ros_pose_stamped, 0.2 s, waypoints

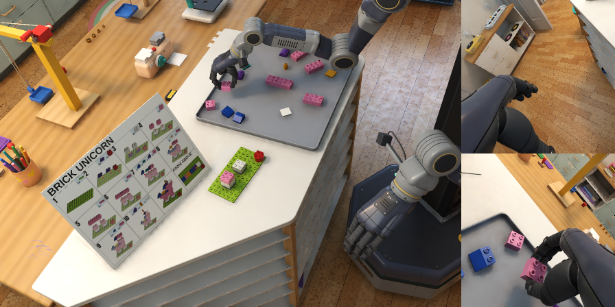R 470 -538 68, 0 0 -100, 81 -59 0, 26, tips 15 27 124, 24 68 125, 6 68 125, -10 42 57, -22 42 51. L 516 230 236, 0 0 -100, -100 0 0, 96, tips 15 12 123, 21 -106 124, 4 -106 125, -13 -107 122, -28 -104 102. Base. Camera 909 553 1139, -22 -59 -78, -86 49 -14
right_pose: {position: {x: 0.4697, y: -0.5378, z: 0.0681}, orientation: {x: 0.892, y: 0.453, z: 0.002, w: 0.000}}
right_gripper: {position: 0.0263}
right_thumb: {thumb_x: 0.0150, thumb_y: 0.0271, thumb_z: 0.1241}
right_index: {index_x: 0.0237, index_y: 0.0684, index_z: 0.1250}
right_middle: {middle_x: 0.0059, middle_y: 0.0684, middle_z: 0.1251}
right_ring: {ring_x: -0.0096, ring_y: 0.0416, ring_z: 0.0570}
right_little: {little_x: -0.0218, little_y: 0.0418, little_z: 0.0513}
left_pose: {position: {x: 0.5160, y: 0.2304, z: 0.2356}, orientation: {x: 0.707, y: -0.707, z: -0.001, w: 0.000}}
left_gripper: {position: 0.0960}
left_thumb: {thumb_x: 0.0151, thumb_y: 0.0120, thumb_z: 0.1231}
left_index: {index_x: 0.0211, index_y: -0.1057, index_z: 0.1242}
left_middle: {middle_x: 0.0040, middle_y: -0.1062, middle_z: 0.1253}
left_ring: {ring_x: -0.0125, ring_y: -0.1069, ring_z: 0.1215}
left_little: {little_x: -0.0281, little_y: -0.1044, little_z: 0.1022}
base: {forward: 0.0000, left: 0.0000, turn_left: 0.000}

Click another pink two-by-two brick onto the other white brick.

right_pose: {position: {x: 0.4914, y: -0.4873, z: 0.0699}, orientation: {x: 0.908, y: 0.418, z: 0.001, w: 0.000}}
right_gripper: {position: 0.0116}
right_thumb: {thumb_x: 0.0173, thumb_y: 0.0465, thumb_z: 0.1183}
right_index: {index_x: 0.0225, index_y: 0.0585, index_z: 0.1231}
right_middle: {middle_x: 0.0062, middle_y: 0.0584, middle_z: 0.1220}
right_ring: {ring_x: -0.0101, ring_y: 0.0423, ring_z: 0.0562}
right_little: {little_x: -0.0214, little_y: 0.0417, little_z: 0.0513}
left_pose: {position: {x: 0.5163, y: 0.2310, z: 0.2353}, orientation: {x: 0.707, y: -0.707, z: 0.000, w: 0.000}}
